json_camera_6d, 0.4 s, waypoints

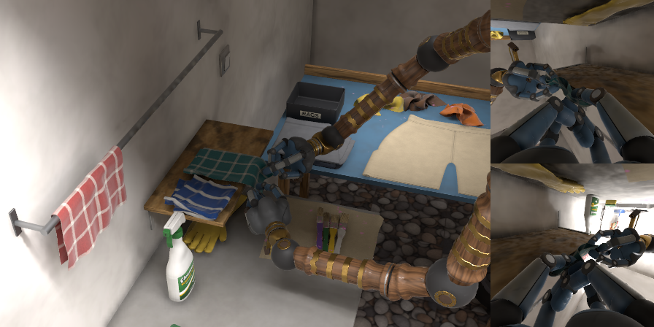R 62 24 1864, -79 38 -48, 45 -17 -88, 0, tips 0 -2 173, -26 0 110, 0 16 180, 17 0 141. L 35 78 1783, -25 -55 80, -72 65 22, 0, tips 0 10 178, -27 0 110, 0 -9 177, 14 0 140. Base. Camera 2206, -1 -81 -59
{"right": {"position": [0.062, 0.024, 1.864], "rotation": [0.416, 0.909, 0.036, 0.446, -0.169, -0.879], "gripper": 0.000, "thumb": [0.000, -0.002, 0.173], "index": [-0.026, 0.000, 0.110], "middle": [0.000, 0.016, 0.180], "ring": [0.017, 0.000, 0.141]}, "left": {"position": [0.035, 0.078, 1.783], "rotation": [0.643, 0.519, 0.563, -0.723, 0.654, 0.222], "gripper": 0.000, "thumb": [0.000, 0.010, 0.178], "index": [-0.027, 0.000, 0.110], "middle": [0.000, -0.009, 0.177], "ring": [0.014, 0.000, 0.140]}, "base": [0.000, 0.000, 0.000]}

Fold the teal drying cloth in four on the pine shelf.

{"right": {"position": [0.072, 0.014, 1.854], "rotation": [0.506, 0.853, -0.131, 0.324, -0.329, -0.887], "gripper": 0.000, "thumb": [0.000, 0.001, 0.171], "index": [-0.025, 0.000, 0.113], "middle": [0.000, 0.003, 0.173], "ring": [0.024, 0.000, 0.131]}, "left": {"position": [0.045, 0.069, 1.770], "rotation": [0.775, 0.378, 0.506, -0.571, 0.762, 0.306], "gripper": 0.000, "thumb": [0.000, -0.001, 0.171], "index": [-0.026, 0.000, 0.114], "middle": [0.000, -0.001, 0.172], "ring": [0.020, 0.000, 0.130]}, "base": [0.000, 0.000, 0.000]}
